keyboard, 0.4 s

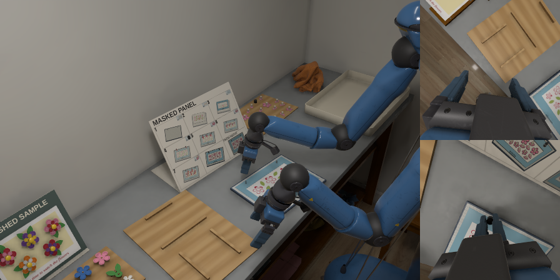R 90 1041 1241, -21 98 4, 17 0 98, 15. L 94 924 826, -42 91 4, 8 0 100, 94. Base. Camera 1107, -3 59 81, 100 4 0

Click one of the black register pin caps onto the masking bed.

R> a8 f3 s21 x15
